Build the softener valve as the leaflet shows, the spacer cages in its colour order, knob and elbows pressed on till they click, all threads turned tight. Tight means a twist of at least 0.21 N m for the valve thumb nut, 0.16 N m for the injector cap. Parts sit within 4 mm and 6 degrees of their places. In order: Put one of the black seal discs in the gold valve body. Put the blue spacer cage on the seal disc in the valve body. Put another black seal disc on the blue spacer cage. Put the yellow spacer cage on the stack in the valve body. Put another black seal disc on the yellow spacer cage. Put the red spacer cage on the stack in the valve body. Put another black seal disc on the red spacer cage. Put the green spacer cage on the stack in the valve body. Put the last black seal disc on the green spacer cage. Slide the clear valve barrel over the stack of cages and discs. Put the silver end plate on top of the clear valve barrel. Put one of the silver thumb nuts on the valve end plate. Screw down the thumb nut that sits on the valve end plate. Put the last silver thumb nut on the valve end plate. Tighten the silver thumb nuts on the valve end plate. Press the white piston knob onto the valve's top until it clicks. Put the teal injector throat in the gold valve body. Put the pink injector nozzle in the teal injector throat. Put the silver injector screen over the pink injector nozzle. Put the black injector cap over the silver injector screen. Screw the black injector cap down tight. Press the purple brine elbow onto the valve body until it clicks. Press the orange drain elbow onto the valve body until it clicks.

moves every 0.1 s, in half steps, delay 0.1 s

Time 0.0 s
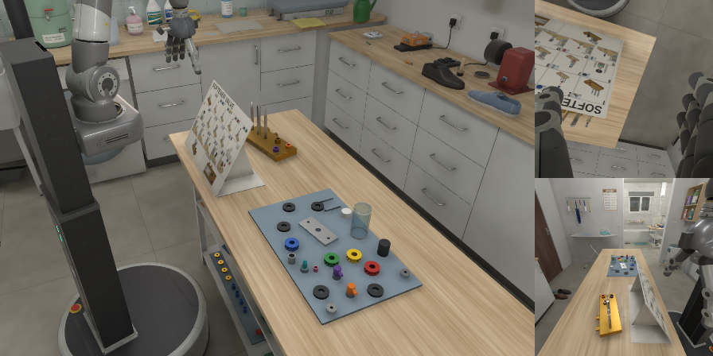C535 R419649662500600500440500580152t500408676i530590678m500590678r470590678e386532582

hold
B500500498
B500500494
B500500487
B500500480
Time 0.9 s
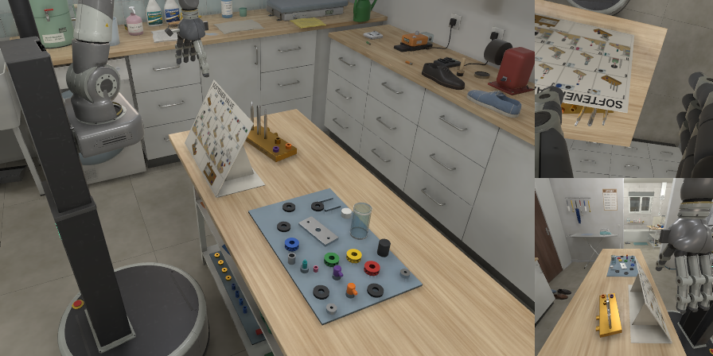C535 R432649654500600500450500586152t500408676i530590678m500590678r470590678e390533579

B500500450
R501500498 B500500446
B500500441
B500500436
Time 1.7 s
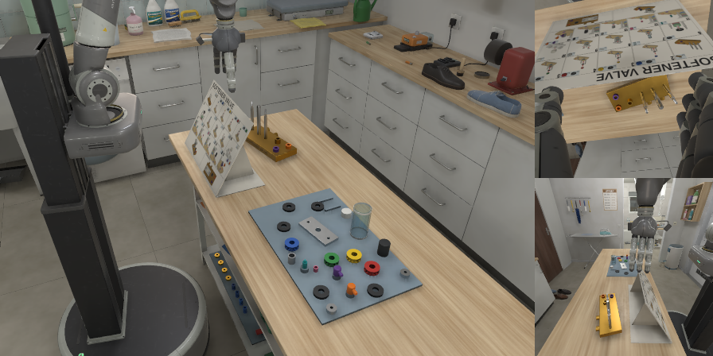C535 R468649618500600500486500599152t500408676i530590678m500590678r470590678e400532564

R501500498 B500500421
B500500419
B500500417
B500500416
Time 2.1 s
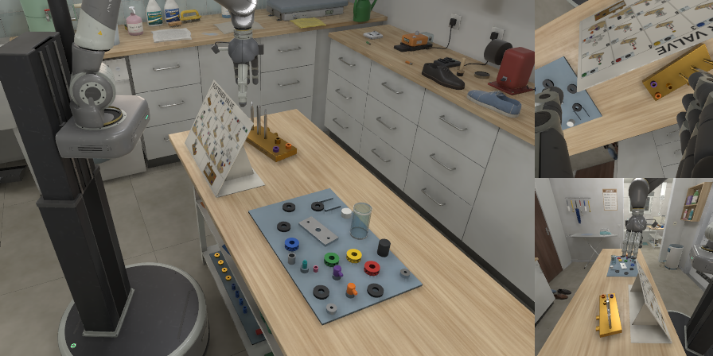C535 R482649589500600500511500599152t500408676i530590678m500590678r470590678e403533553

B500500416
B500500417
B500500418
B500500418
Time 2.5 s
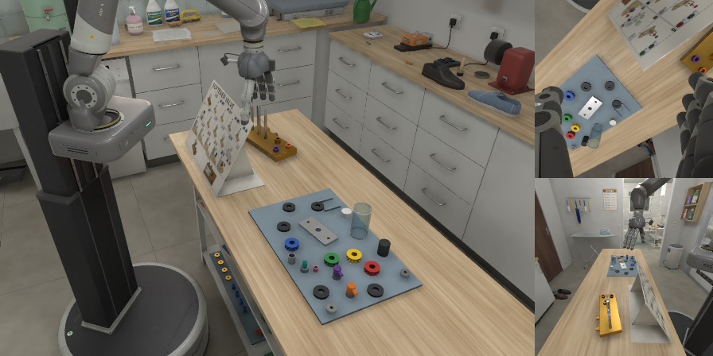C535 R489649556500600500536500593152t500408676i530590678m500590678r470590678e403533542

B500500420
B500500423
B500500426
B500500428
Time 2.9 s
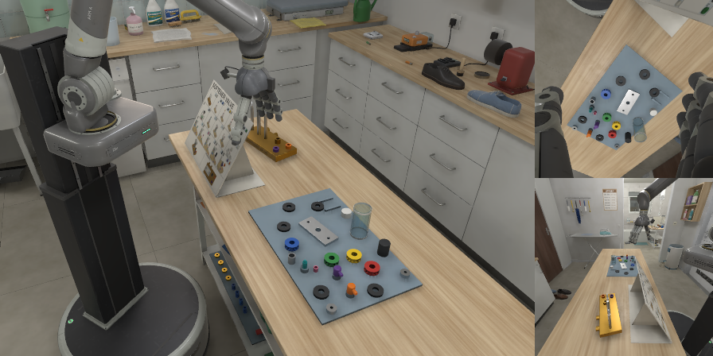C535 R487649524500600500557500582152t500408676i530590678m500590678r470590678e401533531

B500500432
B500500436
B500500440
B500500445
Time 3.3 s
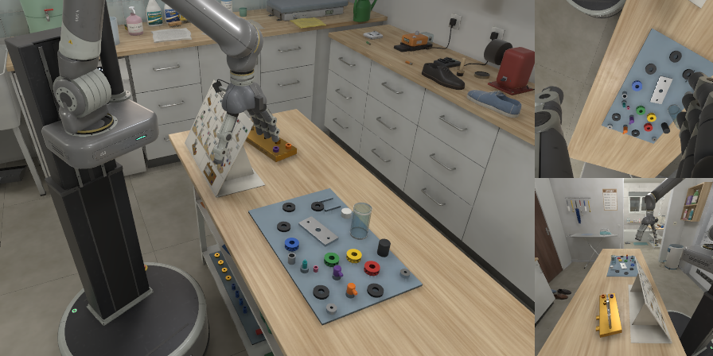C535 R480649499500600500572500569152t500408676i530590678m500590678r470590678e397533523

B500500451
B500500456
R501498503 B500500462
B500500468
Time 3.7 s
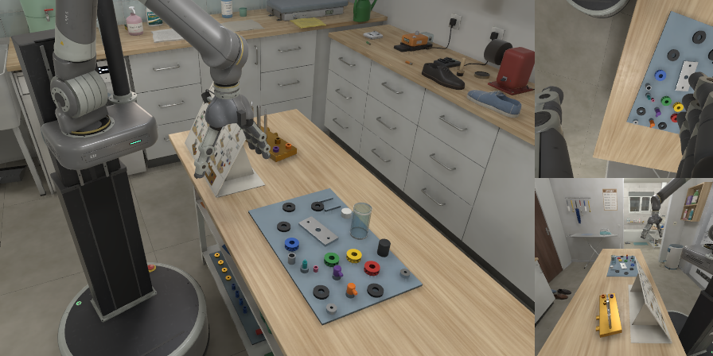C535 R473649482500600500581500559152t500408676i530590678m500590678r470590678e394532518

B500500474
B500500480
B500500486
R501500503 B500500493
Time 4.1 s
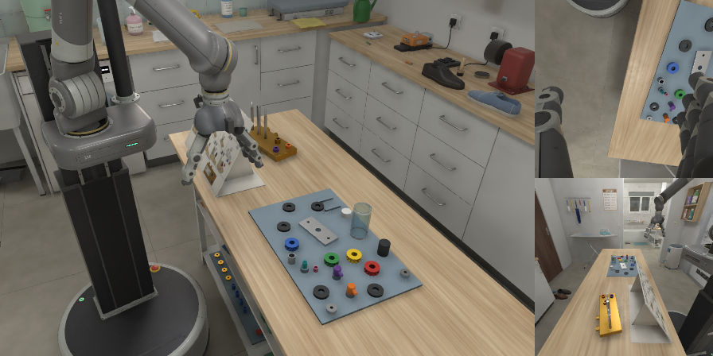C535 R468649475500600500585500553152t500408676i530590678m500590678r470590678e392532515

B503500498
B513500500
B526500501
B539500501
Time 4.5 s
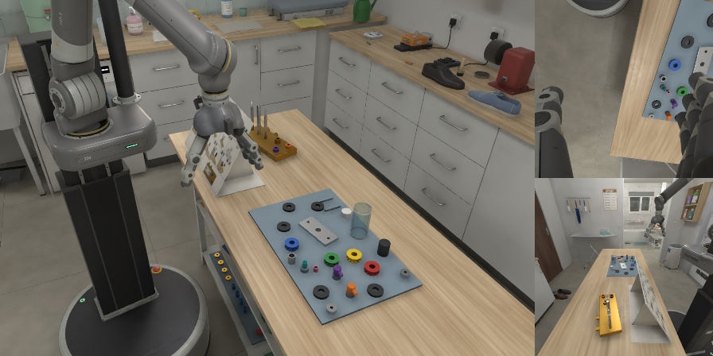C535 R471649471500600499585500553152t500408676i530590678m500590678r470590678e394532511

B550500501
B557500501
B560500501
B560500500
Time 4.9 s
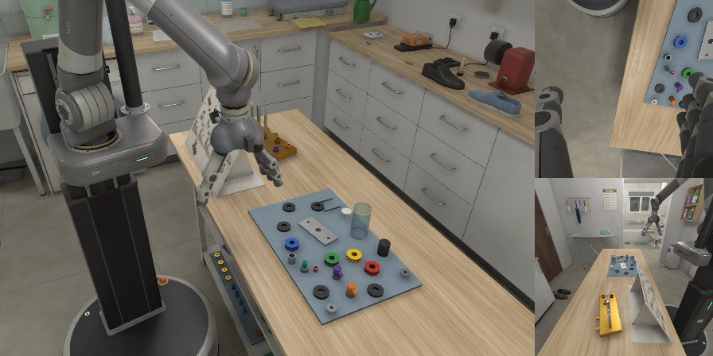C535 R484649450500600500585500553152t500408676i530590678m500590678r470590678e407532490

B556500500
B550500501
B541500501
B528500500
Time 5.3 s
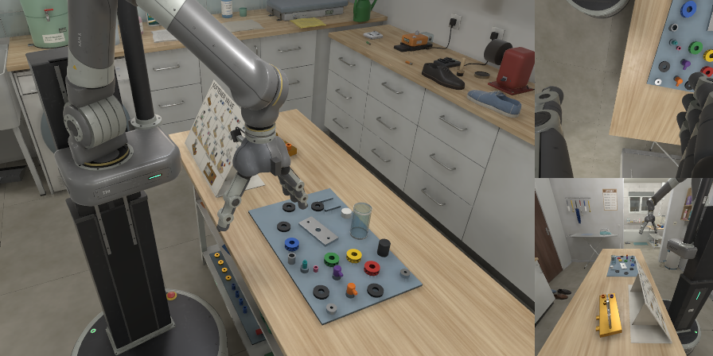C535 R496649431500600500585500553152t500408676i530590678m500590678r470590678e419532472

B514500500
R496498505 B504500502
B500500508
B499500517
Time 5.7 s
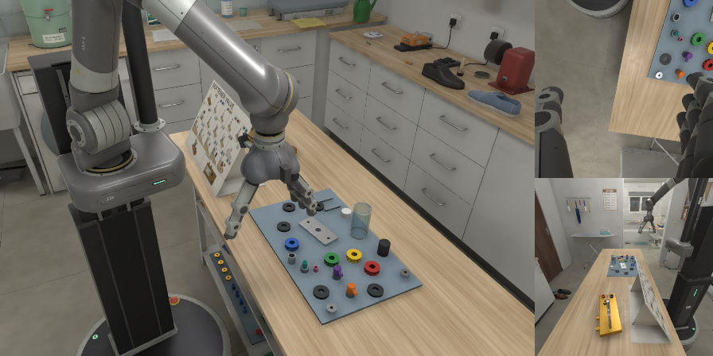C535 R499649430500600500584500554152t500408676i530590678m500590678r470590678e422533469

B500500526
R501500503 B500500534
B500500542
B500500549
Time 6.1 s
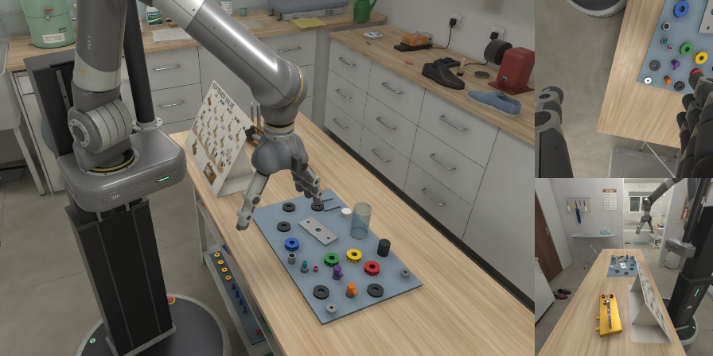C535 R505649441500600500578500562152t500408676i530590678m500590678r470590678e424532472

B500500556
B499500562
B500500567
R499498502 B500500571
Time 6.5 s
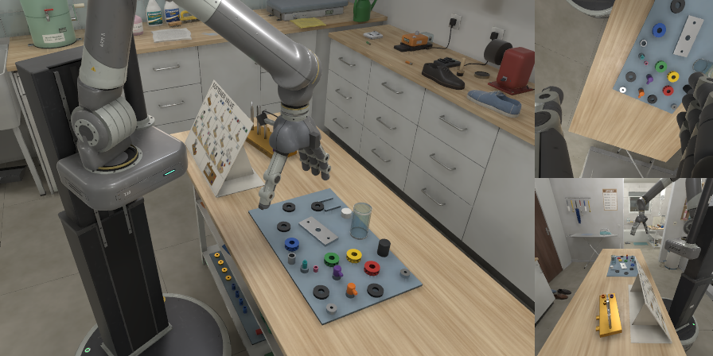C535 R514649464500600500565500576152t500408676i530590678m500590678r470590678e429533480

R502500501 B500500575
B500500578
B500500580
B500500581
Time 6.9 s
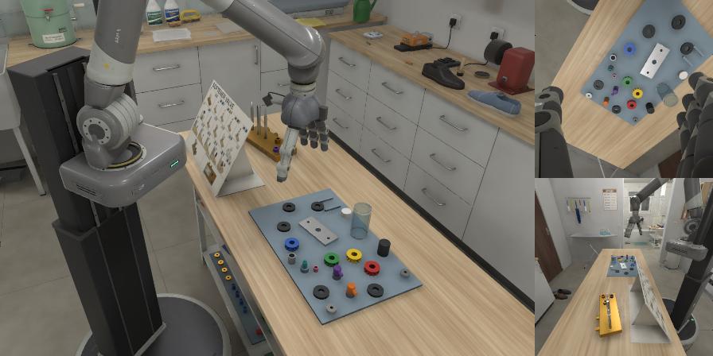C535 R519649496500600500545500589152t500408676i530590678m500590678r470590678e432533490

B500500581
B500500580
B500500578
B500500576
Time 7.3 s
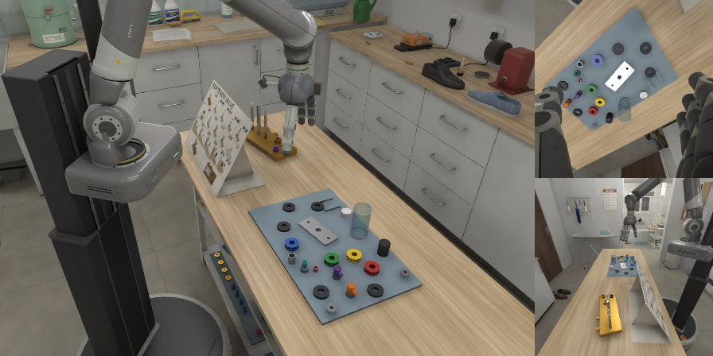C535 R515649532500600500519500598152t500408676i530590678m500590678r470590678e433533501

B500500573
B500500568
B500500563
B500500557
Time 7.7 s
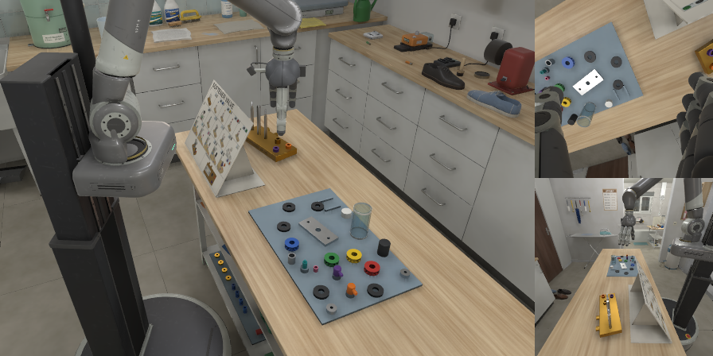C535 R505649557500600500499500600152t500408676i530590678m500590678r470590678e432533511

B500500550
R501500498 B500500543
B500500536
B500500528
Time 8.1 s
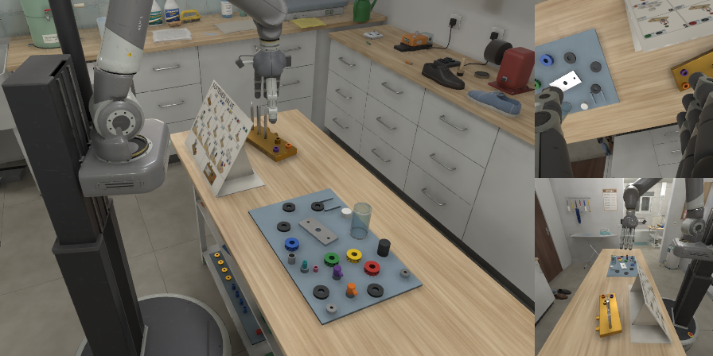C535 R498649570500600500487500599152t500408676i530590678m500590678r470590678e430533517

R501500498 B500500519
B500500511
R502498496
hold
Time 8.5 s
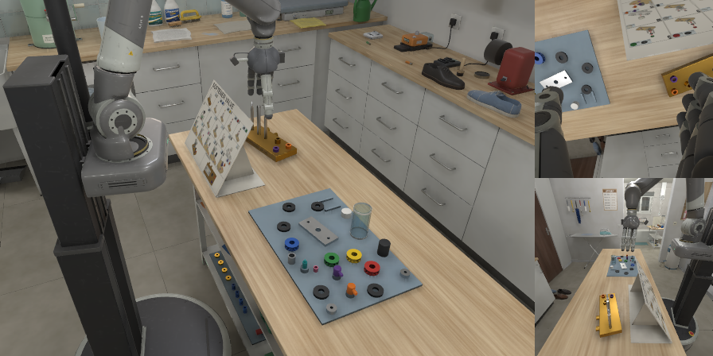C535 R495649574500600500484500599152t500408676i530590678m500590678r470590678e429533518

hold
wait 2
Ri500504498r500504498
Ri500515493r500515493
Ri500524487r500524487
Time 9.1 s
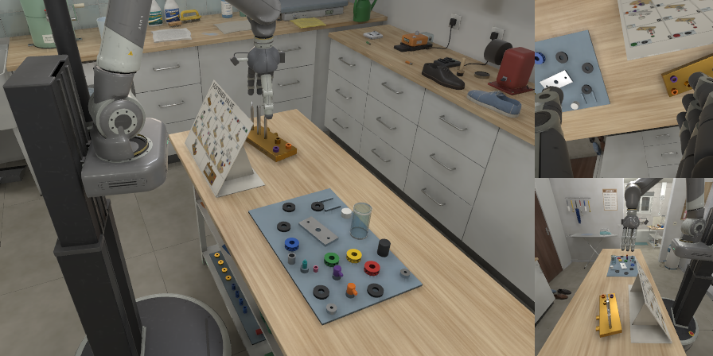C535 R495649574500600500484500599152t500408676i530592677m500590678r470592677e429532518

Ri500528483r500528483
Ri500521485r500521485
hold
hold
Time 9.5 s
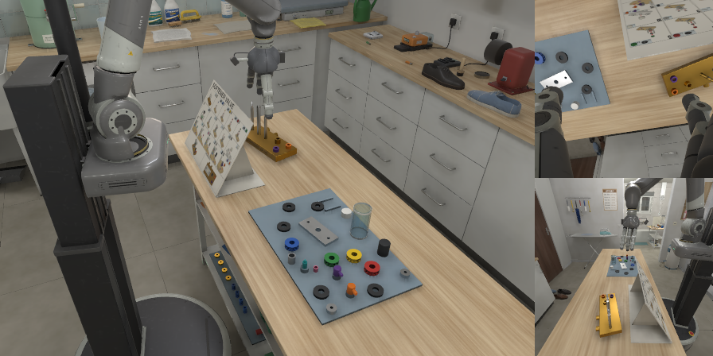C535 R495649574500600500484500599152t500407676i530621660m500590678r470621660e429532518

Ri500502498r500502498
Rt500503500m500498500
R506504481t500511500m500489500
R516512457t500512500m500488500
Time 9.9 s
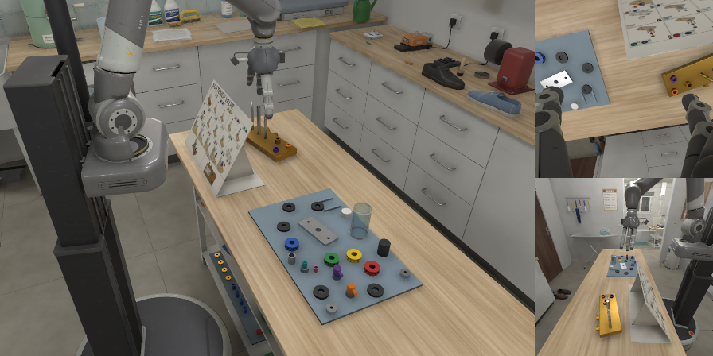C535 R496649572500600500483500599152t500411676i530624657m500586679r470624657e429532518

R528518427500502500500t500510499m500489499
R536524402500504500500t500508499m500490499
R541526391500506500500t500507500m500490500
R542526388500506500500t500507500m500495500
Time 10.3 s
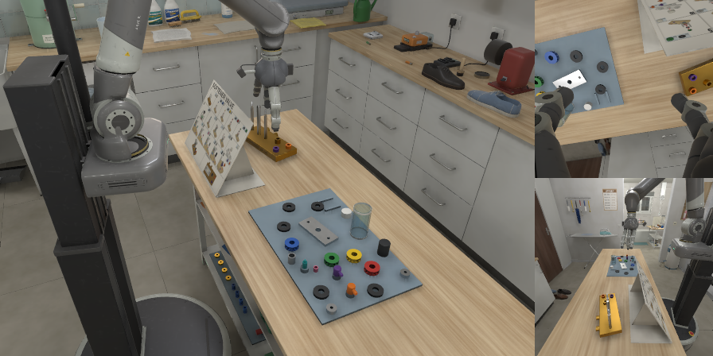C535 R503654553500600500486500599125t500423676i530624657m500571678r470624657e430532514

R540528389500506500500m500499500
R541528389498506499500t500500501i500498501m500492501r500498501
R540528389498506499500t500497500i500501500m500499500r500501500
R540528387500506500500t500503500
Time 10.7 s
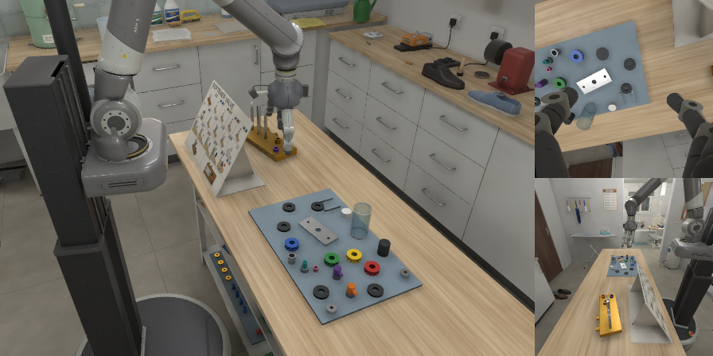C535 R513660528500600500490500600117t500425677i530623658m500566679r470623658e435533509

R542528388500506500500t500506500i500500501m500493500r500500501
R541528389498506499500t500502499i500500501m500501500r500500501
R541530389499506497500t500502499
R541532391
